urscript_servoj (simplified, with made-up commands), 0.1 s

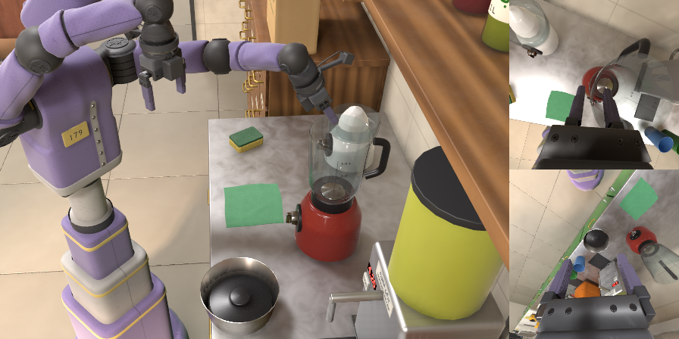R joints 148 -13 -127 45 -20 104 -134, 324 59 1360, 0 0 -100, 0 100 0, 68. L joints 94 44 -67 53 50 -91 -122, 493 388 1217, 35 39 -85, 82 -57 7, 26. Torso joints 498. Camera 1006 -475 1921, -49 57 -66, 76 65 0
right: servoj([2.5906, -0.2237, -2.2194, 0.7790, -0.3452, 1.8133, -2.3307])
right: rq_move(0)
left: servoj([1.6457, 0.7745, -1.1627, 0.9238, 0.8775, -1.5875, -2.1320])
left: rq_move(156)
set_torso([0.498])

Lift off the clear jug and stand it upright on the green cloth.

right: servoj([2.5915, -0.2224, -2.2193, 0.7811, -0.3451, 1.8126, -2.3306])
left: servoj([1.5945, 0.7788, -1.1615, 0.9144, 0.8733, -1.5331, -2.1234])
